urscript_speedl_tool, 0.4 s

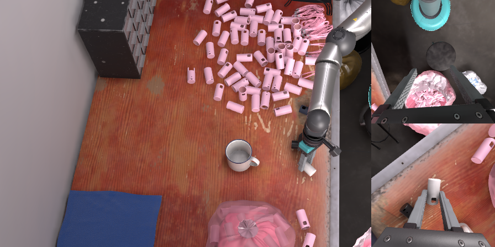R 187 1675 720, -11 98 -18, -74 -20 -65, 29. L 660 1488 844, 0 100 0, 99 0 -13, 80. Camera 1720, -11 88 47, 99 12 0

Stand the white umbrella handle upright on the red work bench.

speedl(in_tool([0.010, -0.017, -0.004, 0.08, 0.16, -1.67]), a=5) # right
rq_move(179) # right
speedl(in_tool([0.000, 0.000, 0.000, 0.00, 0.00, 0.00]), a=5) # left
rq_move(0) # left
